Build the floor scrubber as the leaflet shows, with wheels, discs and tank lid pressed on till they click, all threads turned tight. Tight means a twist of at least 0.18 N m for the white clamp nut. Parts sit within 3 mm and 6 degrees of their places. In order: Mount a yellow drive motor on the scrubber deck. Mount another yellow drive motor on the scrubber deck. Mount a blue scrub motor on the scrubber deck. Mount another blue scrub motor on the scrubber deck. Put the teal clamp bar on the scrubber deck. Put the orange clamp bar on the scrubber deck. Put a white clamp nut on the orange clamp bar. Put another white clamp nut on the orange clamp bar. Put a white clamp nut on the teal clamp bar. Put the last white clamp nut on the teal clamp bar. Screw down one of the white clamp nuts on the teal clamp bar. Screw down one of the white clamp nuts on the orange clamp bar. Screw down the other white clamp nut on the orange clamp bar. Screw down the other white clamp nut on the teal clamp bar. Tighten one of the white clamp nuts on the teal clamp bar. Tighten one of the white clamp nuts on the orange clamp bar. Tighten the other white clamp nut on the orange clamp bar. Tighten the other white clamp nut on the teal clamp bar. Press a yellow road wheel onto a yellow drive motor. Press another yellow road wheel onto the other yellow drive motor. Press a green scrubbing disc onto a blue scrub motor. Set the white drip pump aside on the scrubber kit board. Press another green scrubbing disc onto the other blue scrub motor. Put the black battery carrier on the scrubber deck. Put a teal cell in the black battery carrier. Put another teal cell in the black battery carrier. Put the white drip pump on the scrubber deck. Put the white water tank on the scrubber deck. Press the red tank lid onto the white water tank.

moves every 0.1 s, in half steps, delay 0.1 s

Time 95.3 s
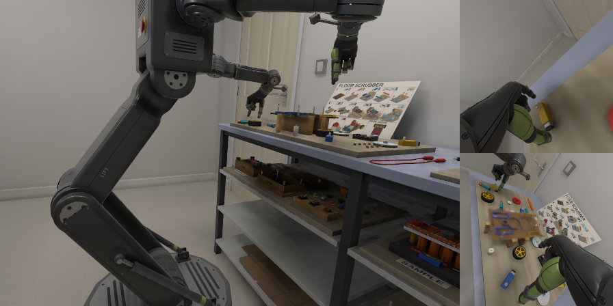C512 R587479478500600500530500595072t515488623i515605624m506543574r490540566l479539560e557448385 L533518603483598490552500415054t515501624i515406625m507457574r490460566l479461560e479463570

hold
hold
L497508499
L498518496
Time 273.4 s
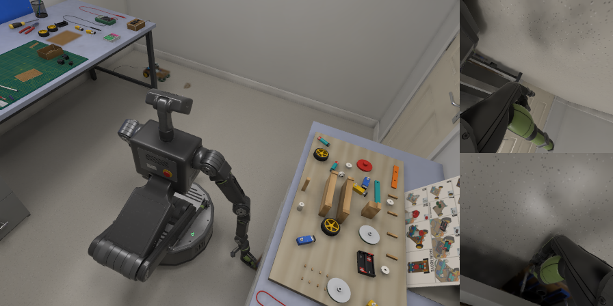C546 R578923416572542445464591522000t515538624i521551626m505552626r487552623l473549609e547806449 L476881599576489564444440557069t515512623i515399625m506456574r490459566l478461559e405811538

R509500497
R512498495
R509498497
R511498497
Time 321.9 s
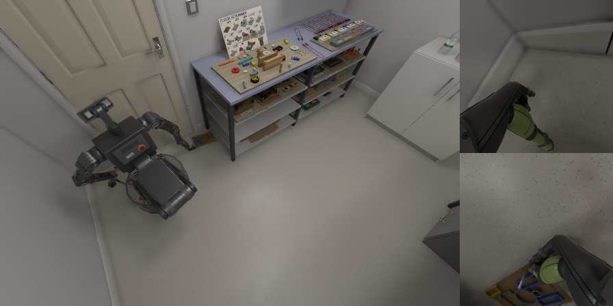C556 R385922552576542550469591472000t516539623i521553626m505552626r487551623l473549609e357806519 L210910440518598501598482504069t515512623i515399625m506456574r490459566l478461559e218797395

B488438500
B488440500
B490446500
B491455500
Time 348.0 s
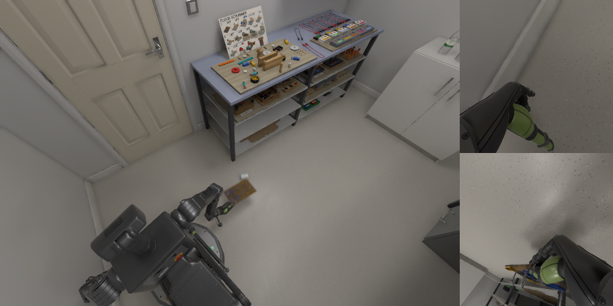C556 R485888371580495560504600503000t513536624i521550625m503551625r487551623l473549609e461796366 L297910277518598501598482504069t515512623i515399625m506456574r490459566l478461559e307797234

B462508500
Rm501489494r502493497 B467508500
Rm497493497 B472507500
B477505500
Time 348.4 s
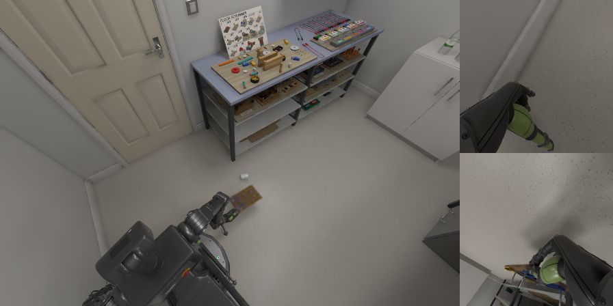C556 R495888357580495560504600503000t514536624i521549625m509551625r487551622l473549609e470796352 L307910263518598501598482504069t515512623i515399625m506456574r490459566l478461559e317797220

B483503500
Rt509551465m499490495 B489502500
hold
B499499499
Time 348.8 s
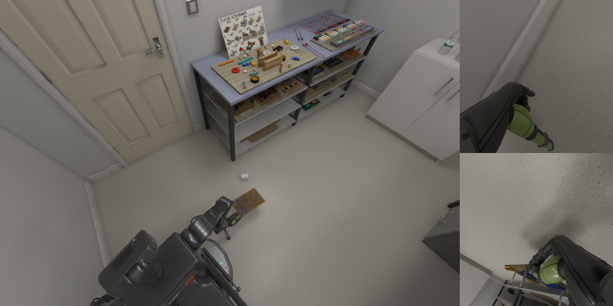C556 R500888350580495560504600503000t514536624i521550625m505551625r487552623l473549609e475796345 L311910256518598501598482504069t515512623i515399625m506456574r490459566l478461559e322797213

B500496499
B499491499
R500498500 B498486499
B497482498
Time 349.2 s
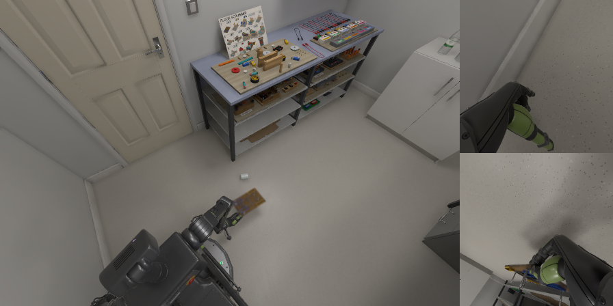C556 R502888351580495560504600503000t514536624i521550625m505551625r487552623l473549609e477796346 L313910258518598501598482503069t515512623i515399625m506456574r490459566l478461559e323797215

B496479497
B496475497
B495471497
B495466496
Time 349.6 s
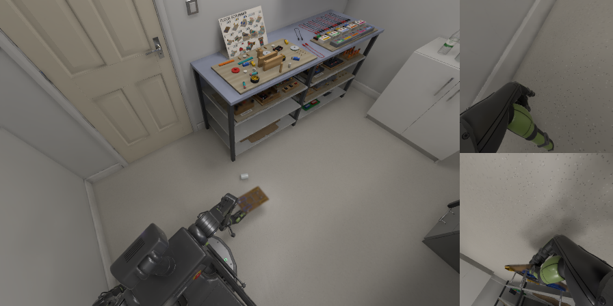C556 R510888356581495559504600503000t514536624i521550625m505551625r487552623l473549609e485796351 L320910264518598501598482503069t515512623i515399625m506456574r490459566l478461559e330797221

Rt510551465r502492496 B494463495
B494459495
B493456495
B493453495
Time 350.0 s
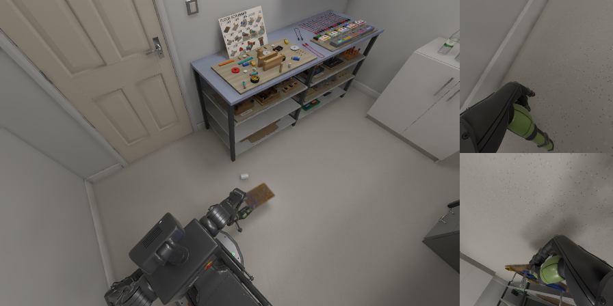C556 R524888365581495558504600503000t514536624i521550625m505551625r488551622l473549609e499796360 L333910275518598501598482501069t515512623i515399625m506456574r490459566l478461559e343797232

B492449494
Rt510552464r501493497 B491445494
B491443493
B491440493
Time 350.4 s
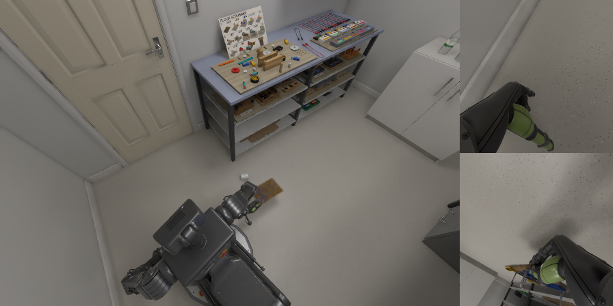C556 R543888377582495557504600503000t514536624i521550625m505551625r488551622l473549609e518796372 L351910290518598500598482500069t515512623i515399625m506456574r490459566l478461559e360797247

B490438493
B490436493
B489434492
B489432492
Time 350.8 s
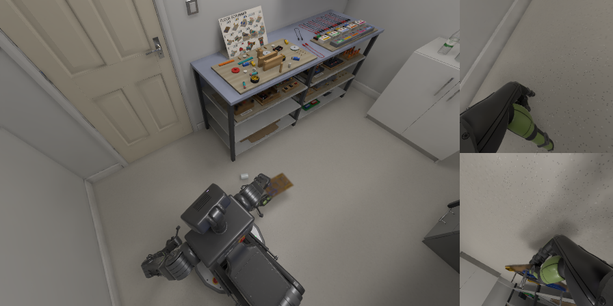C556 R567888390583495555504600503000t514536624i521550625m505551625r488552622l473549609e542796387 L373910308518598500598482497069t515512623i515399625m506456574r490459566l478461559e381797265

B489431492
B489428492
B489428491
B488426491
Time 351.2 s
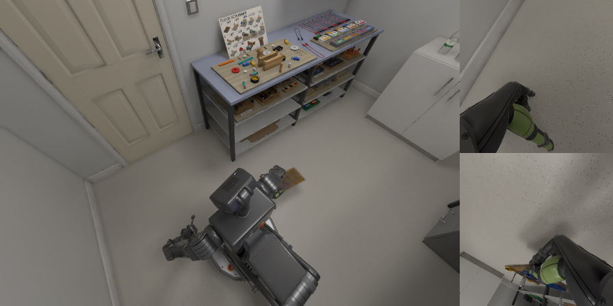C556 R595888405585495553504600503000t514536624i521550625m505551625r488552623l473549609e570796402 L399910328518598500598482495069t515512623i515399625m506456574r490459566l478461559e406797284

B488426491
B488425492
Rt511552464 B488425492
B488425491
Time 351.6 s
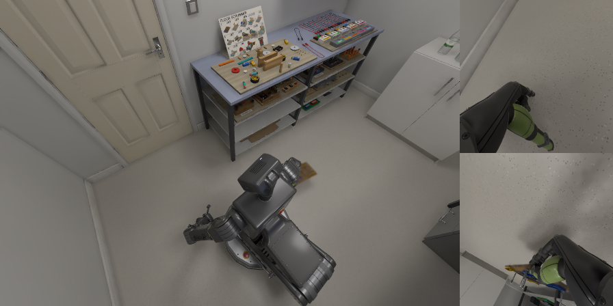C556 R625888421586495550505600503000t514536624i521550625m505551625r488552623l473549609e600796418 L427910349518598499598482492069t515512623i515399625m506456574r490459566l478461559e433797305

B488425491
B488425491
B488426492
B489428492
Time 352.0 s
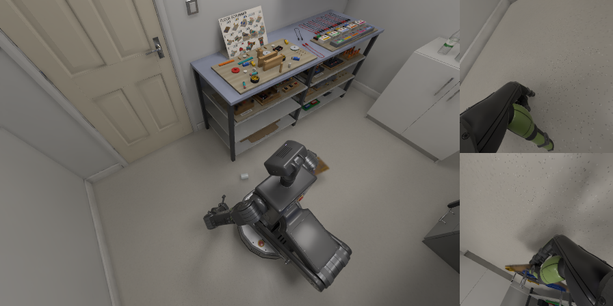C556 R656888435587495548505600503000t514536624i521550625m505551625r488551622l473549609e631796434 L456910369518598499598482490069t515512623i515399625m506456574r490459566l478461559e460797325

B489428491
B489430491
B489432492
B489433493
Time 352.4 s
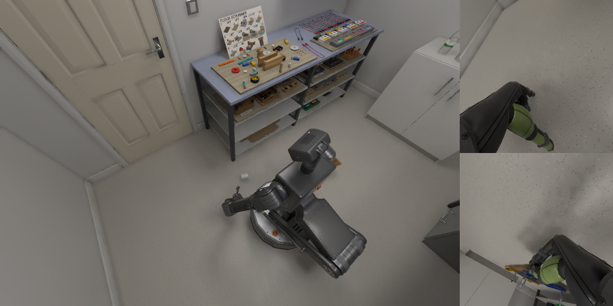C556 R686888449589495546505600502000t514536624i521550625m505551625r488551622l473549609e660796448 L484910387517598498598482487069t515512623i515399625m506456574r490459566l478461559e487797343

B490436493
B490439493
B491441493
B491443493
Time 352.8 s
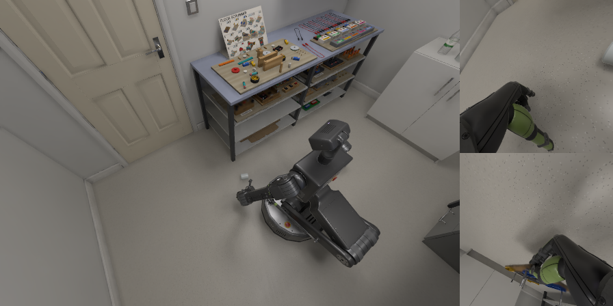C556 R713888460590495544505600502000t514536624i521550625m505551625r488551622l473549609e687796459 L510910403517598498597482485069t515512623i515399625m506456574r490459566l478461559e512797359

B491445493
B492449494
B493452495
B493455495
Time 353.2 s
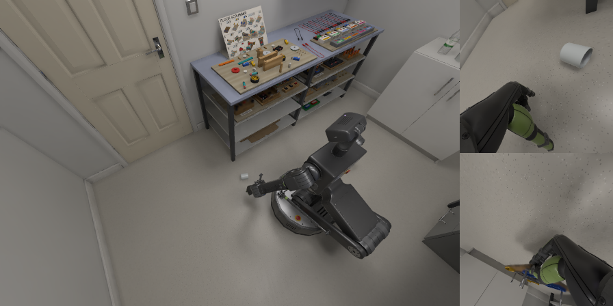C556 R736888469591495542505600502000t514536624i521550625m505551625r488551622l473549609e711796469 L532910416517598497597483483069t515512623i515399625m506456574r490459566l478461559e533797372

B493459495
Rt512552464 B494463495
B495467496
B496470497
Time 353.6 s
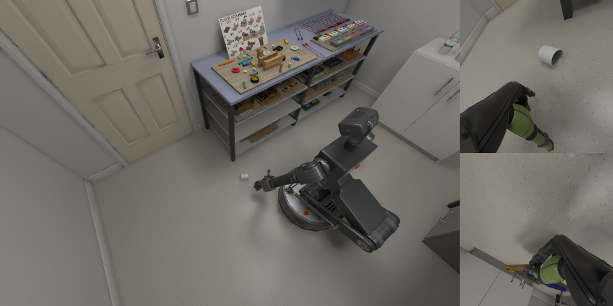C556 R754888475591495541505600502000t515536624i521550625m505551625r488551622l473549609e728796476 L549910426517598497597482482069t515512623i515399625m506456574r490459566l478461559e550797381

B496474497
B497478497
B497482498
B498487499
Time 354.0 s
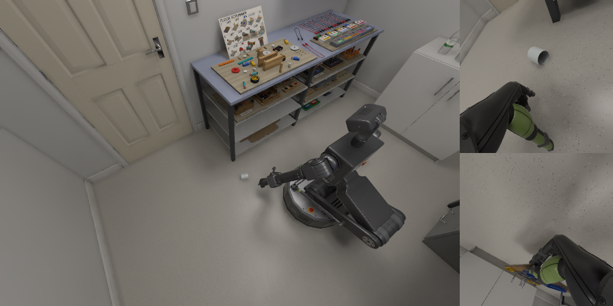C556 R765888480592495540505600502000t515536625i521550625m505551625r488551622l473549609e740796480 L560910432517598497597482481069t515512623i515399625m506456574r490459566l478461559e560797387

B498491499
B499495499
hold
hold
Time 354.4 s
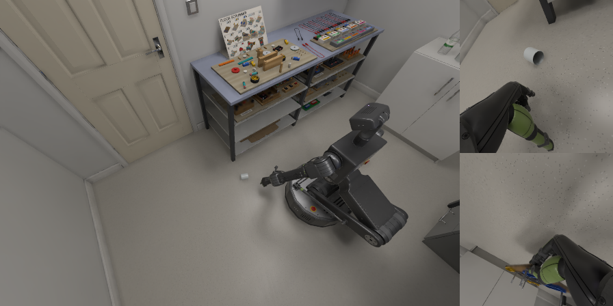C556 R769888481592495540505600502000t515536625i521550625m505551625r488551622l473549609e744796482 L564910434517598497596482480069t515512623i515399625m506456574r490459566l478461559e564797389

Rt511552463m500491496
hold
hold
L497494488495514506500t500496501i500504500
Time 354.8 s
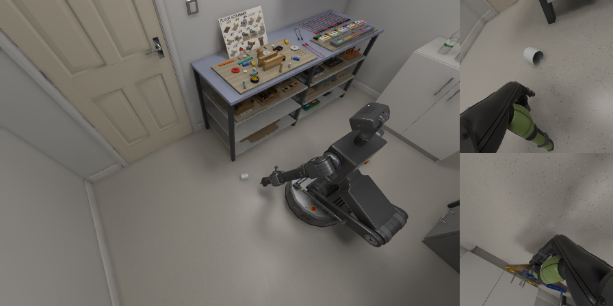C556 R769888481592495540505600502000t515536625i521550625m504551626r488551622l473549609e744796482 L564910434517598497596482480069t515512623i515399625m506456574r490459566l478461559e564797389

L493488475493530510500
L487484464488546516500t500496501i500502500
L485482456485556521500t500494501i500498499
L486480452485560521500t500495500e476478482
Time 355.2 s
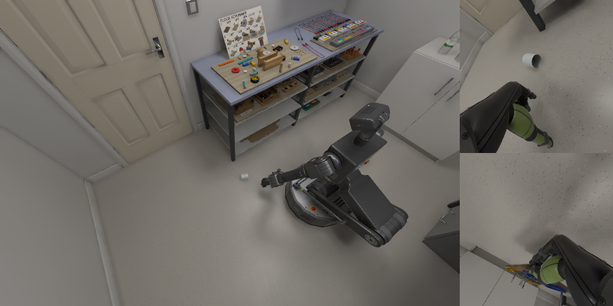C556 R769888481592495540505600502000t515536625i521550625m504551626r488551622l473549609e744796482 L562907428505599487590489457061t515508624i515407627m506456574r490459566l478461559e562795387

L488480451485560521500t500497500i500494498e477476484
L485480450484562523500t500497501i500497500m500500499
L487480448484562523500t500499500i500495498m501500500
L487480448483560522500i500498499m501500500
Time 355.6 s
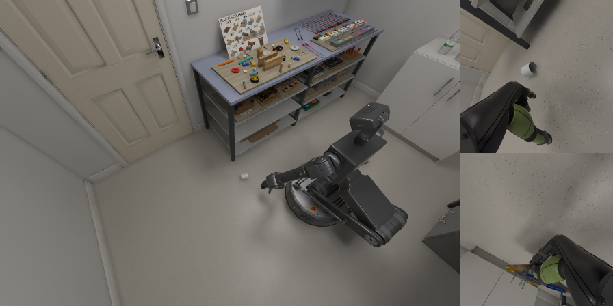C556 R769888481592495540505600502000t515536625i521550625m504551626r488551622l473549609e744796482 L558903416480596479563496422057t515503625i515405627m506456574r490459566l478461559e557790382

L487480450483558522500t500501500i500498500m500500501e488482458
L488482451485556521500t500493501i500507501m499500499r500500499l501500499e491484448
L488484453487552518500t500501500i500501500m499500500r500501500l501500501e493484454
L490488467489540514500t500495500i500504500m500500499l501500500e494486466
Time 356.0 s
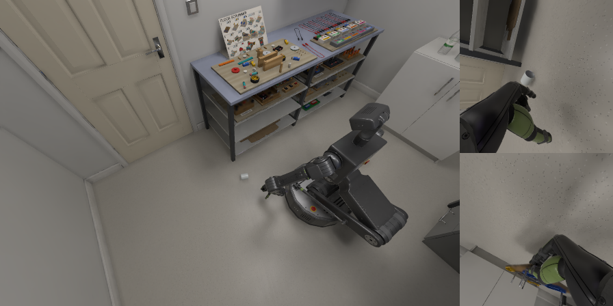C556 R769888481592495540505600502000t516536625i521550625m504551626r488551622l473549609e744796482 L554899406456588482525493403053t515499625i515407627m506456574r490459565l479461559e554786374

L493494477494526508500t500490500i500509501m500500497r500500497l500500498e498492471
L497498490497512503500t500483500i500515501r500500497e501496483
L499498496t500507499i500494499m500500502r500500501l500500501
Lm500500503r500500502l500500502
